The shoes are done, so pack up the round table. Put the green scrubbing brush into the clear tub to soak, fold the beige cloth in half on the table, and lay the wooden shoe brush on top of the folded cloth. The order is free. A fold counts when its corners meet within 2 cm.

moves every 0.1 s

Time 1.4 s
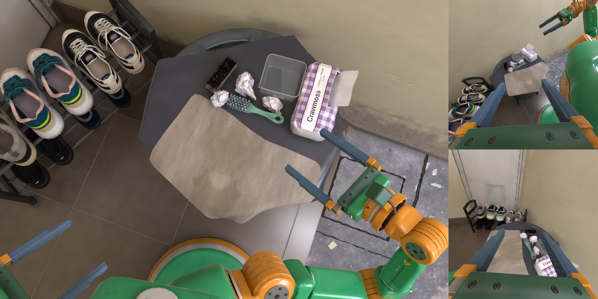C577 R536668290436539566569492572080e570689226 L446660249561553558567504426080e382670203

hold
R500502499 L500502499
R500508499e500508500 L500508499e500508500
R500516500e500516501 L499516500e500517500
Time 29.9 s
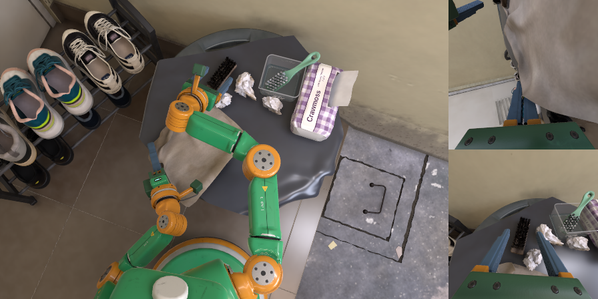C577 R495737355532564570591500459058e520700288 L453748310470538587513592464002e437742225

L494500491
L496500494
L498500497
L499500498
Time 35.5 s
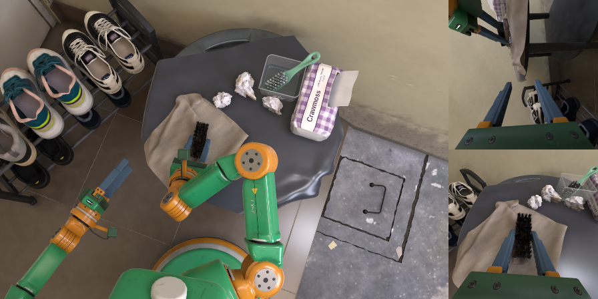C577 R484747312514564576598500482034e517687287 L439752298556518581489598485050e388718206

R500511499500500500518
R500505500
hold
hold
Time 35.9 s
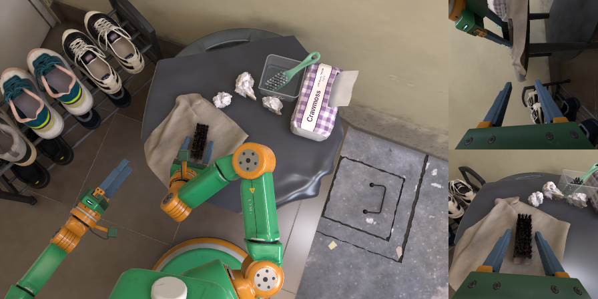C577 R484750312514564576598500482052e516689288 L439752298556518581489598485050e388718206

R501497500
R501482503
R501467509499501500506
R501472523498502501500
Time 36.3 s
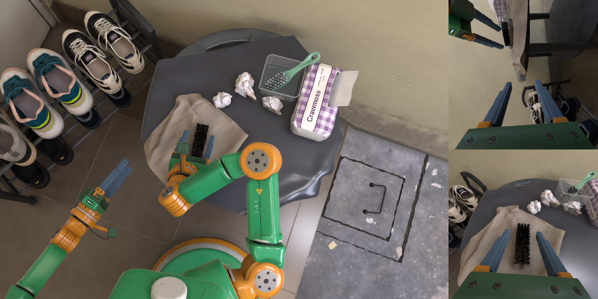C577 R484741315515565575598500481058e519684287 L439751298556518581490598485050e388718206

R500485537497504501505
R499496546497505501500
R498501548497505501504
R498503547497505501500
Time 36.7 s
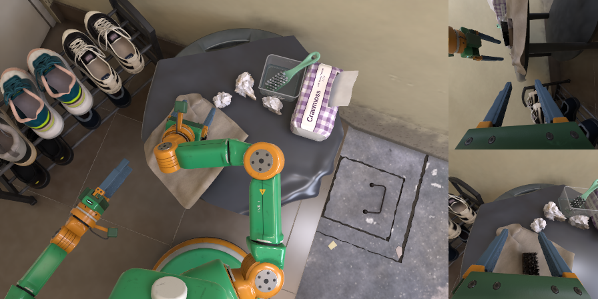C577 R483739336520569569596499473066e521684287 L439752298556518581489598485050e388718206

R498503543498504502500 L501500499
R499502528500502502500
R499500512501500501500
hold
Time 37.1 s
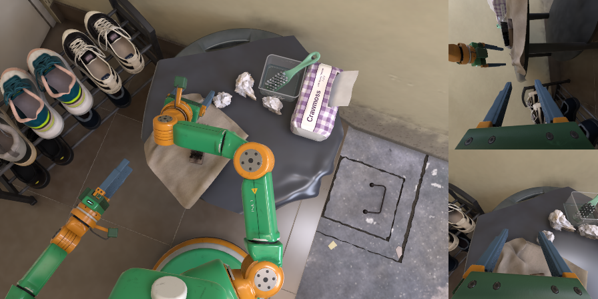C577 R482740346522571567595500470066e516686287 L439752298556518581489598485050e388719206

hold
R500500500501500500500
hold
hold
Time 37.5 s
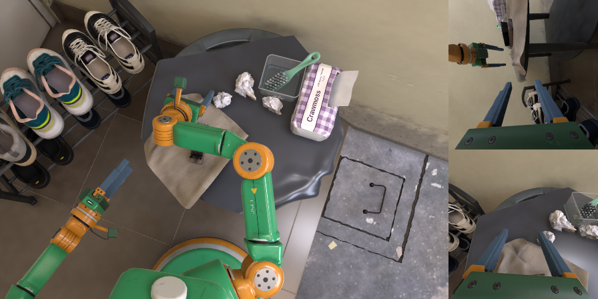C577 R482740346521571568595500470066e516687287 L439752298556518581489598485050e388719206

R511483495499498501503e515487498 L495494491500500500503
R522466491497495501505 L489489483500500500507
R530463489497494501500 L486487480
R534467489497494500500 L486487480500500500503
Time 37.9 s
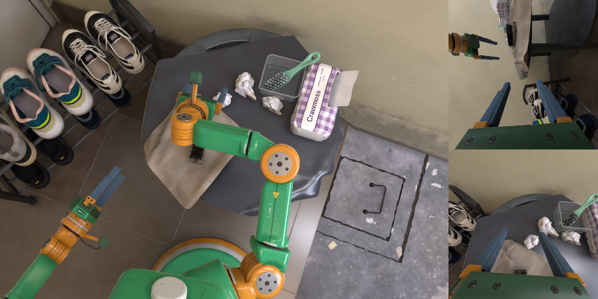C577 R492727343515573567597500477071e528680285 L434747291556518581489598485060e385714200

R537473488496494500500 L488488481
R540477487496494500503 L489489483
R542480486496494500500 L493492489
R543482486496494500500 L496497495
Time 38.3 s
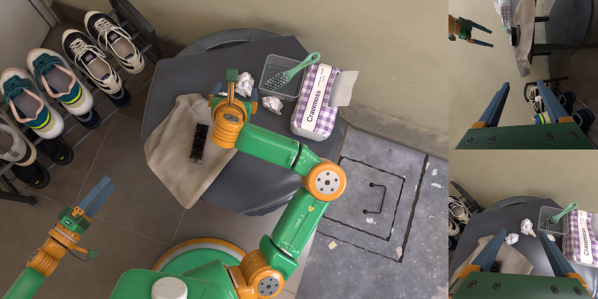C577 R509717337508576564599501487074e547679277 L430743285556519581489598485060e383708193

R542484487496494500500 L499499498
R538485488496494500500
R525490491
R511496496498499499503
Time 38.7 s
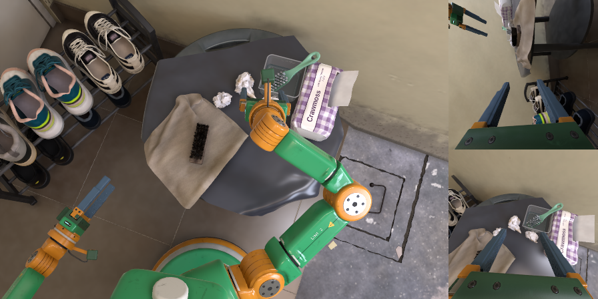C577 R522712334503578562600501494074e559683269 L430743285556518580489598485060e383708193

R503499499
hold
hold
R500499499
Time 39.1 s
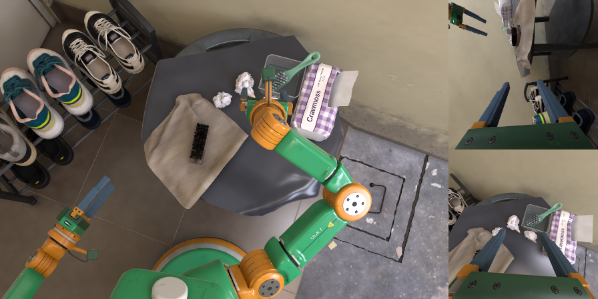C577 R522712334504579561600500494077e559683269 L430743285556519581489598485060e383708193

hold
hold
hold
L510504504501503500491
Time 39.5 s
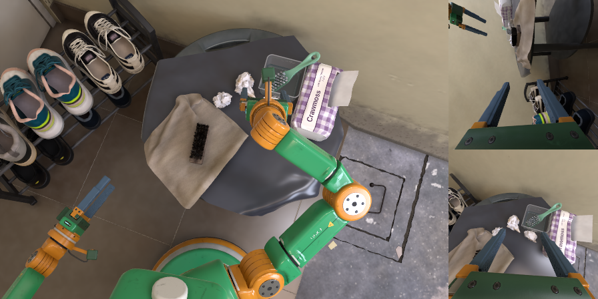C577 R522711334504579561600500494077e559683269 L431743285557518580489598485060e383708193

L520508509501505500482
L524509511500505500500
L524508510499505500491
L524509510500506500500
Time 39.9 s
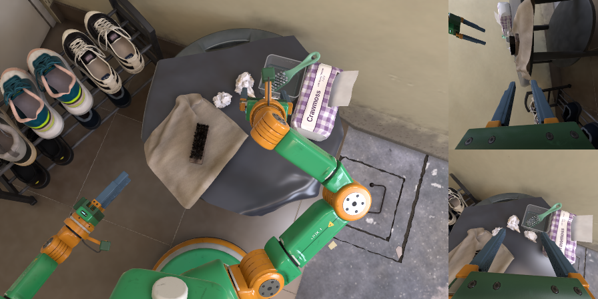C577 R522711334504579561600500494077e559683269 L441747290564518575489598486033e385712202

L524509510500506500491
L524509510500506501500
L522508509500505501500
L514505506
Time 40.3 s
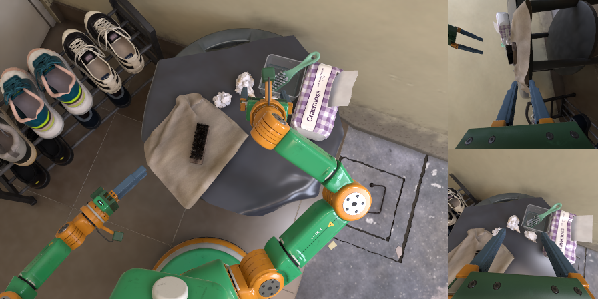C577 R522712334504579561600500494077e559683269 L451751294570518570487598488024e388716211

hold
hold
hold
hold
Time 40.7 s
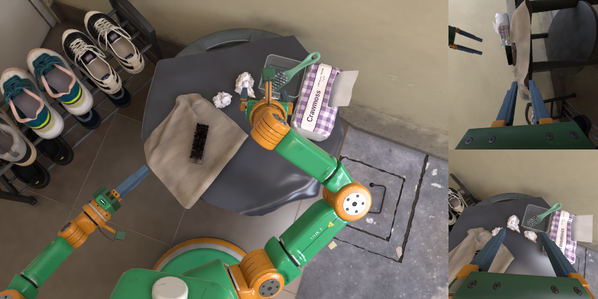C577 R522712334504579561600500494077e559683269 L452751294569518570487598487024e389716212

hold
L503499502
L506499505
L506499506
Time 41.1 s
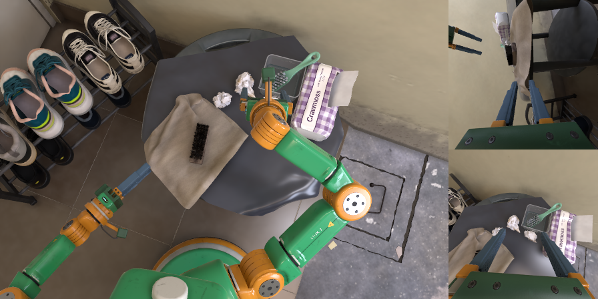C577 R522712334504579561600500494077e559683269 L453751296569518570487598487024e389717213

L505498505
L504495503
L502494501
L502494501
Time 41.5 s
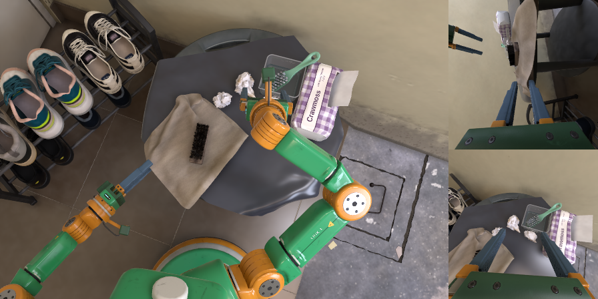C577 R522712334504579561600500494077e559683269 L455749297569518570487598487024e390717215

L503494502
L504495504
L505496504
L505498505
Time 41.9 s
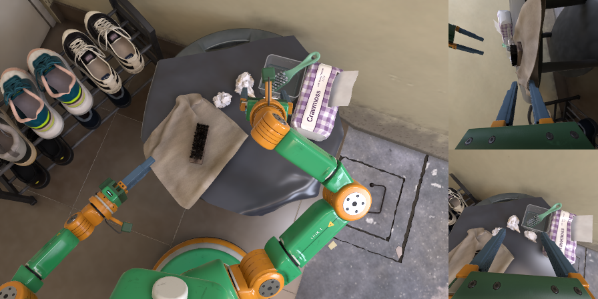C577 R522712334504579561600500494077e559683269 L457747299569518570487598487024e390716217

L505499505
hold
hold
L500500499
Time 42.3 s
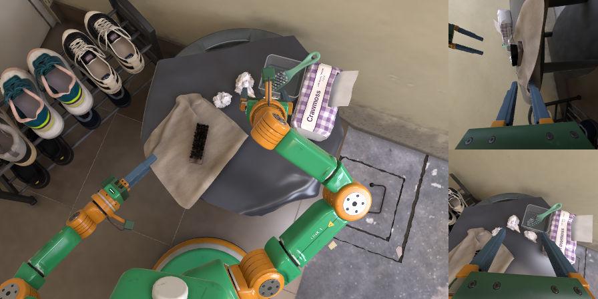C577 R522712334504579561600500494077e559683269 L458747300569518570487598487024e391717218

L500500499500501500476
hold
hold
hold
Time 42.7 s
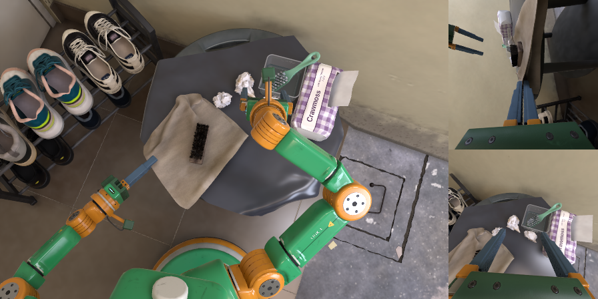C577 R522712334504579561600500494077e559683269 L458747300570518569487598487002e391716218

hold
hold
hold
hold
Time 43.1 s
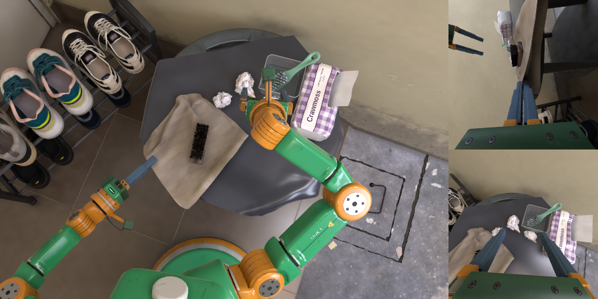C577 R522712334504579561600500494077e559683269 L458747300570518569487598487002e391716218

hold
hold
L502500496
L504500494
